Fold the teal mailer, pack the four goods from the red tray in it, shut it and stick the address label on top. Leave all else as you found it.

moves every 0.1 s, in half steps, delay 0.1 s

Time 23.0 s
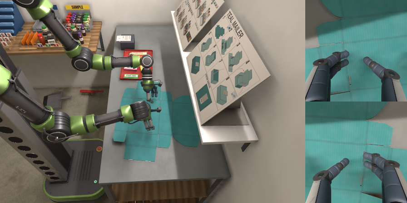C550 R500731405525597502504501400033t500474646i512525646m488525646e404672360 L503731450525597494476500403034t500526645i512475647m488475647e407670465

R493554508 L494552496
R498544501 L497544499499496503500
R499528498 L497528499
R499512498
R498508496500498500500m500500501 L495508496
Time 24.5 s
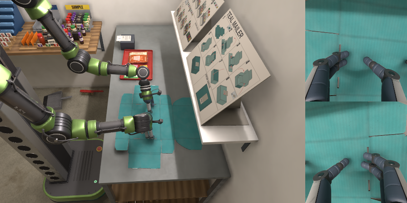C550 R501741395521598505502505400030t500474646i512525646m488518645e407672358 L501740438521598497500496400036t500526645i512475647m488471647e404671462

R505506470m500517504 L491510469
R501504484m500518504 L492508484m500507500
R498496492m500518504 L494498492m500507500
R494482492498492496500 L491482500499506498500
R481460480492470488500m500515503 L480458513508530489500
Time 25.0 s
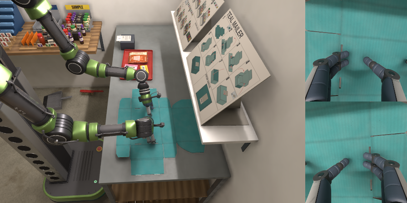C550 R502740390520598506506505400033t500474646i512525646m488525647e408672357 L500740432521598497505495400033t500526645i512475647m488477647e403671460

R468440467486444478500m500506501 L465438529516556478500m500498500
R458438457481428472500m500492498 L452438538522574473500m500496500
R454448454480420470500m500488497 L448450540522578473500m500495500
R454466454478420471500m500489497 L449466542525580474500
R457480455479420472500 L454482542525580474500
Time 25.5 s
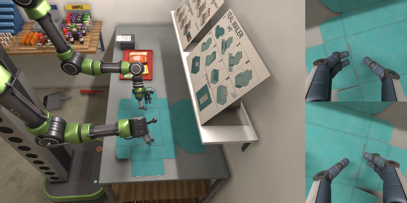C550 R496730383533594507543491410037t500474646i512525646m488531648e399674355 L493729438534594496466508406033t500526645i512475647m488477647e394674462

R458492454479420472500m500497500 L454492542525580474500
R458498454478420471500 L454498542524578472500
R458502452478420471500m500499500 L451500541524578472500
R457500455480420470500 L451502541524580472500
R458500454480420470500 L451502541525580474500
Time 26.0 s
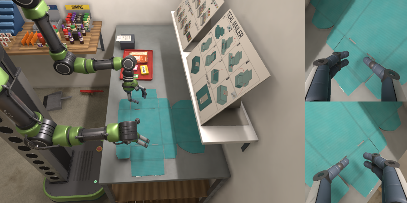C550 R488727373547587517582465454034t500474646i512525646m488525647e389675353 L483727447549586488424535445034t500526645i512475647m488475647e383675463

R458502454478420471500 L454502542525580474500
R458502454478420471500 L456502541525580474500
R460502453478422471500 L456502541524580472500
R458502454480422470500 L456502541526578471500
R459504456480422470500 L454504542524578472500
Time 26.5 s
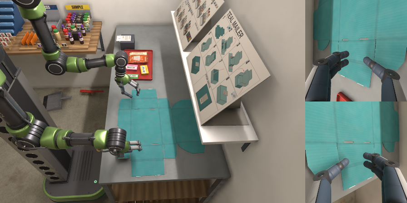C550 R479728363550579535581443513033t500474646i512525646m488525647e379675353 L474727456554579471418557504034t500526645i512475647m488475647e372675463

R463512458481428472500 L458512537523570475500
R469518466484440477500 L465518532519560479500
R480516479488462486500 L478516518512538487500
L488508508506518495500
hold
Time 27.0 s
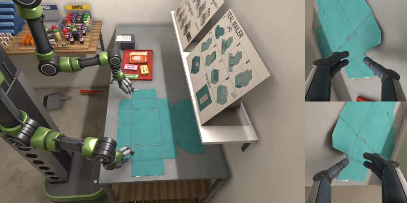C550 R472730355544575549552434555033t500474646i512525646m488525647e372675355 L465730463549575456442566549034t500526645i512475647m488475647e364674461

hold
hold
R498510501 L500514496
R498522501 L500528491500498500500
R499530503 L499540489
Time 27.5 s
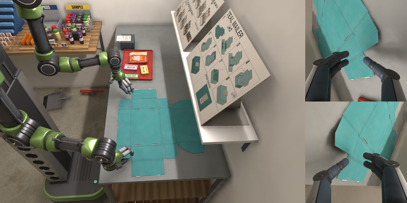C550 R471731354544576549550435556033t500474646i512525646m488525647e372675355 L465731463549576456444565550034t500526645i512475647m488475647e364674461

R500528504 L498538487
R498520514 L498528479499498498500
R499510525 L499512471
R496502522 L499502476
R496498513
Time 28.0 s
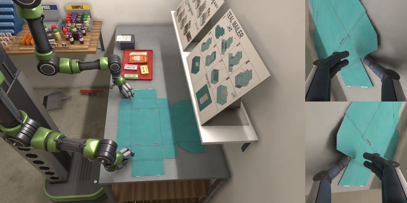C550 R472736357544576549550435556033t500474646i512525646m488525647e372675355 L466738459550575457443566549034t500526645i512475647m488475647e363674461

R497494504 L498494496
R498492501 L499488498
R498488501 L498482496
R497484504 L498478496
R498478505 L499472494
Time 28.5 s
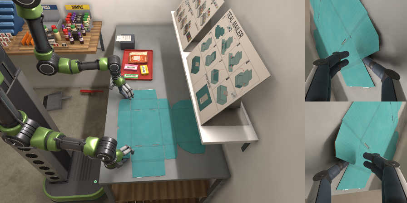C550 R472735358544576549551435556034t500474646i512525646m488525647e371675355 L466736458550575457443566549034t500526645i512475647m488475647e363674461

R498472510 L499466489
R498468514 L499462485
R497464517 L500462482
R496474513 L498472487
Rt500500499 L498486492
